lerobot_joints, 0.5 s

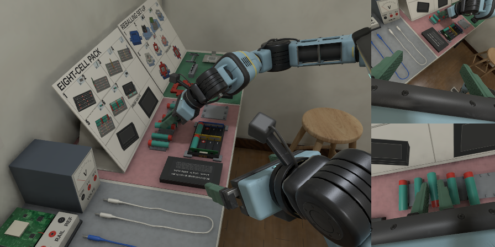R joints 106 18 -79 79 -144 70 62, 718 -74 44, 69 2 -72, 5 -100 2, 17. L joints 56 73 12 116 -67 80 -15, 460 350 272, 45 -67 -59, -79 -61 9, 110. Torso joints 320. Base. Camera 468 725 634, 18 -79 -58, -98 -21 -2
{"right_j1.pos": 106.5, "right_j2.pos": 18.3, "right_j3.pos": -78.6, "right_j4.pos": 79.5, "right_j5.pos": -144.4, "right_j6.pos": 70.4, "right_j7.pos": 61.6, "right_grip.pos": 15, "left_j1.pos": 56.5, "left_j2.pos": 72.7, "left_j3.pos": 12.2, "left_j4.pos": 115.7, "left_j5.pos": -66.9, "left_j6.pos": 80.4, "left_j7.pos": -15.2, "left_grip.pos": 100, "t1.pos": 320.0, "forward.pos": 0.0, "left.pos": 0.0, "turn_left.pos": 0.0}

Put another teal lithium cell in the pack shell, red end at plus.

{"right_j1.pos": 107.4, "right_j2.pos": 26.1, "right_j3.pos": -79.7, "right_j4.pos": 89.9, "right_j5.pos": -137.5, "right_j6.pos": 61.0, "right_j7.pos": 44.7, "right_grip.pos": 0, "left_j1.pos": 56.5, "left_j2.pos": 72.7, "left_j3.pos": 12.2, "left_j4.pos": 115.8, "left_j5.pos": -66.9, "left_j6.pos": 80.4, "left_j7.pos": -15.2, "left_grip.pos": 100, "t1.pos": 319.9, "forward.pos": -0.1, "left.pos": 0.0, "turn_left.pos": 0.0}
